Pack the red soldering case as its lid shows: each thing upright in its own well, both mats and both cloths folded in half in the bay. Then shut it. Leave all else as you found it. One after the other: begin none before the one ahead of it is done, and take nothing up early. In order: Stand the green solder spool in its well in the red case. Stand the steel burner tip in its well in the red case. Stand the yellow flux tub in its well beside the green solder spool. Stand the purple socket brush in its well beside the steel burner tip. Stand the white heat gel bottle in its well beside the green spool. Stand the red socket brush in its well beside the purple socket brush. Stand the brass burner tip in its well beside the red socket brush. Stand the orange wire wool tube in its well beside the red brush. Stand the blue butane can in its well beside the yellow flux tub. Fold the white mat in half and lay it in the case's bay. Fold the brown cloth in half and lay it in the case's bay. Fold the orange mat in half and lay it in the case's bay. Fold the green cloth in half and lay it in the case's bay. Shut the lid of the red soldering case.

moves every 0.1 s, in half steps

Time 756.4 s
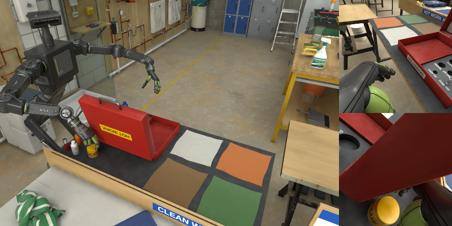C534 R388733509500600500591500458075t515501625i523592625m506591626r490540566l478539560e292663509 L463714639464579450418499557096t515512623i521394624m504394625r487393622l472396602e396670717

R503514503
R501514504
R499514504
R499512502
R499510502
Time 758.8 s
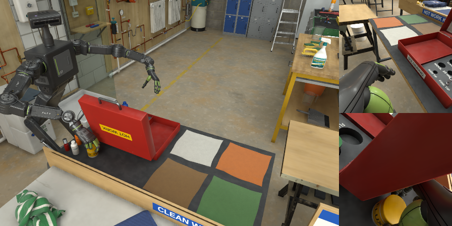C534 R389738509500600500590500457054t515512625i524580625m506581626r490540566l479539559e294665509 L463714639464579450418499557096t515512623i521394624m504394625r487393622l472396602e396670717

Rr500500497
Rt501518498i499490499m500490498r500500497l501500497
hold
Rr500500497
Rr500501497l500500498
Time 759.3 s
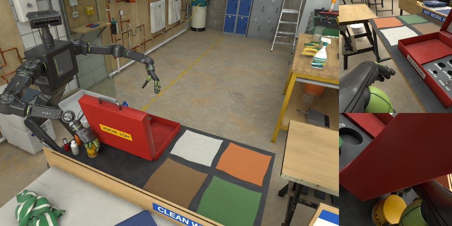C534 R389738509500600500590500457051t515513625i524578625m506579625r490540560l479539554e294665509 L463714639464579450418499557096t515512623i521394624m504394625r487393622l472396602e396670717

hold
hold
Rr500501498l500501498
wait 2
R498488499t500518497r499501499l500501499
R495478497
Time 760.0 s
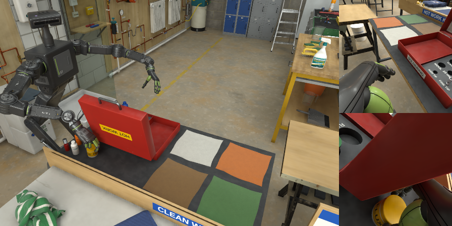C534 R389738509500600500590500457051t515513625i524578625m506579625r490542557l479540551e294665509 L463714639464579450418499557096t515512623i521394624m504394625r487393622l472396602e396670717

R496468495
R496462495
R495456495
R490454494
R490454494
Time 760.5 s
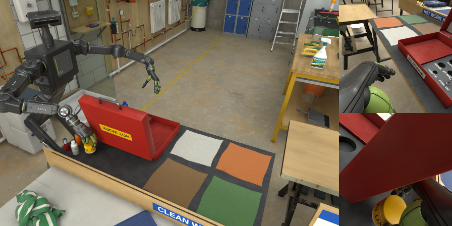C534 R387727507500600500590500457051t515512624i524578625m506579625r490542556l478541551e290662509 L463714639464579450418499557096t515512623i521394624m504394625r487393622l472396602e396670717

R490452494
R491452496
R488452495
R485454498
R476458504
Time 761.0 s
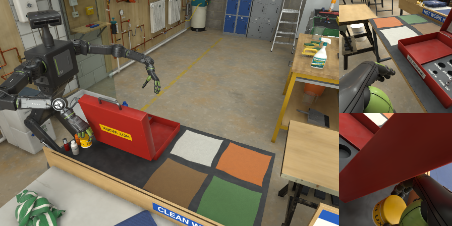C534 R384715506500600500591500457051t515512624i524578625m506579625r490542556l478541551e286659509 L463714639464579450418499557096t515512623i521394624m504394625r487393622l472396602e396670717

R468468513
R463478518t502518498r500501499l500501500
R460488521
R459494524
R459496526
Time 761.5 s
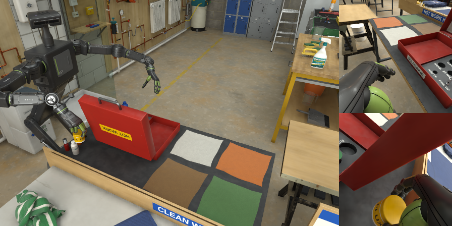C534 R375712510500600500590500457051t515512624i524578625m506579625r490543556l478542551e276656509 L463714639464579450418499557096t515512623i521394624m504394625r487393622l472396602e396670717

R459496526
R460496528
R460496528
R465496532500502500500
R471498537500504500500
